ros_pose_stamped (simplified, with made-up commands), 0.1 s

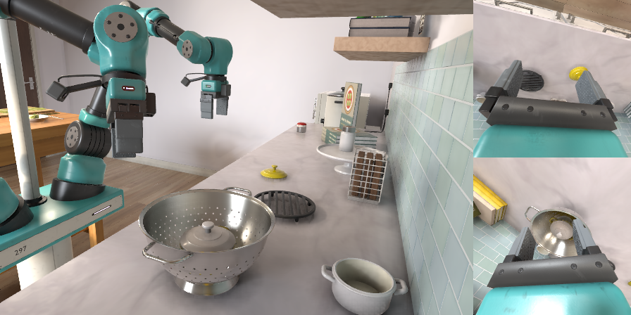R 618 -238 244, 23 -28 -93, -72 60 -36, 67. L 520 272 239, 0 0 -100, 0 100 0, 94. Camera 971 -619 377, -37 89 -28, 92 39 5
right_pose: {position: {x: 0.6177, y: -0.2379, z: 0.2441}, orientation: {x: -0.410, y: 0.893, z: -0.178, w: 0.047}}
right_gripper: {position: 0.0670}
left_pose: {position: {x: 0.5203, y: 0.2724, z: 0.2388}, orientation: {x: 0.000, y: 1.000, z: 0.000, w: 0.001}}
left_gripper: {position: 0.0940}

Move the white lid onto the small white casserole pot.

right_pose: {position: {x: 0.6427, y: -0.2236, z: 0.2285}, orientation: {x: -0.523, y: 0.817, z: -0.242, w: 0.032}}
right_gripper: {position: 0.0620}
left_pose: {position: {x: 0.5202, y: 0.2722, z: 0.2389}, orientation: {x: 0.000, y: 1.000, z: 0.000, w: 0.001}}
